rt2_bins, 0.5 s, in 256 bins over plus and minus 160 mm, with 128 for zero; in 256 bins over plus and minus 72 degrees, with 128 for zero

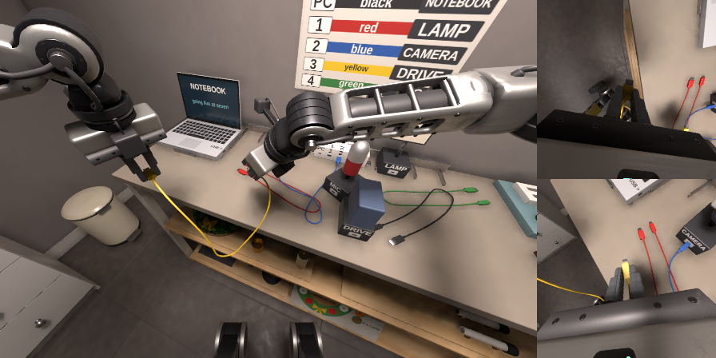R 438 33 127, 39 43 -81, 74 -67 0, 11. L 382 243 174, 9 8 -99, 69 -72 0, 15. Base. Head 0 46. Camera 121 0 423, 70 0 -72, 0 -100 0

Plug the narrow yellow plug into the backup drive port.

0 86 78 187 128 127 107 255 125 151 158 128 128 108 254 128 128 128 128 128
